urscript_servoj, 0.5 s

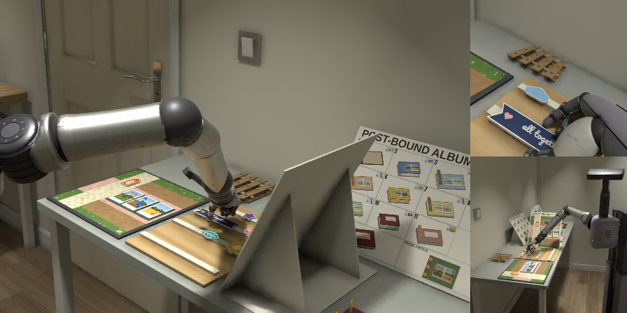R joints 122 61 14 90 9 -1 -39, 540 -340 830, 15 43 -89, 94 -34 0, 23, tips 13 14 104, 13 64 105, 5 37 63, -8 34 56. Torso joints 760. Base. Camera -723 -888 1509, 87 35 -35, 38 -92 3
servoj([2.1333, 1.0710, 0.2416, 1.5786, 0.1653, -0.0118, -0.6825])
rq_move(182)
set_thumb([0.013, 0.014, 0.104])
set_index([0.013, 0.064, 0.105])
set_middle([0.005, 0.037, 0.063])
set_ring([-0.008, 0.034, 0.056])
set_torso([0.760])
set_base([0.000, 0.000, 0.0000])

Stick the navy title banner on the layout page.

servoj([2.1315, 1.0712, 0.2430, 1.5769, 0.1651, -0.0130, -0.6828])
rq_move(239)
set_thumb([0.013, 0.029, 0.103])
set_index([0.014, 0.048, 0.103])
set_middle([0.005, 0.037, 0.061])
set_ring([-0.008, 0.034, 0.054])
set_base([0.000, 0.000, 0.0002])
